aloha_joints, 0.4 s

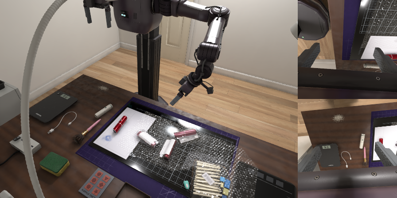R joints 161 -5 -136 92 -26 69 -161, 442 40 417, 0 0 -100, 0 100 0, 110. L joints 78 83 -89 79 -77 29 -5, 417 469 119, 6 -47 -88, 100 0 6, 110. Torso joints 700. Camera 1142 709 716, -68 -38 -63, -50 87 1
[1.355, 1.455, -1.560, 1.375, -1.342, 0.509, -0.092, 1.00, 2.816, -0.090, -2.377, 1.605, -0.460, 1.201, -2.819, 1.00, 0.700]

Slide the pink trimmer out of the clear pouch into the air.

[1.601, 1.219, -1.934, 1.169, -1.329, 0.418, -0.597, 1.00, 2.818, -0.091, -2.376, 1.605, -0.460, 1.203, -2.818, 1.00, 0.700]
